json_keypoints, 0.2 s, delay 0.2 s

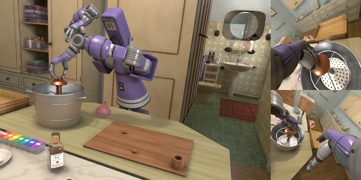R 344 -136 444, 0 0 -100, 97 -25 0, 96, tips 15 -12 123, 21 106 124, 4 106 125, -13 107 122. L 559 8 256, 1 -1 -100, -82 57 -1, 17, tips 16 -30 124, 21 -61 125, 4 -63 124, -12 -57 121. Base. Camera 1160 1014 505, -76 -60 -25, -63 77 9
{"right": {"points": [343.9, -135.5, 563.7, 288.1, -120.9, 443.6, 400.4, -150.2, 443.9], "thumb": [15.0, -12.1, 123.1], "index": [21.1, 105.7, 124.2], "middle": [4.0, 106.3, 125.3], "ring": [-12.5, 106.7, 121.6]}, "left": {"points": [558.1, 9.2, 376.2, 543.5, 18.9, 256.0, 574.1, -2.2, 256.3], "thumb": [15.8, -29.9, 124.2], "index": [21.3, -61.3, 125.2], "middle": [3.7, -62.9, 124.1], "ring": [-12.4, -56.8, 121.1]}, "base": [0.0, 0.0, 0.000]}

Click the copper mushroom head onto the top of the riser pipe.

{"right": {"points": [344.9, -135.5, 563.6, 289.0, -120.9, 443.5, 401.3, -150.2, 443.8], "thumb": [14.9, -12.0, 123.1]}, "left": {"points": [559.0, 9.3, 357.5, 549.7, 15.4, 237.5, 568.1, 2.8, 237.6], "thumb": [17.9, -54.8, 115.2], "index": [20.3, -47.1, 120.1], "middle": [4.7, -56.7, 122.8], "ring": [-12.5, -56.9, 121.1]}, "base": [-0.2, 0.0, 0.000]}
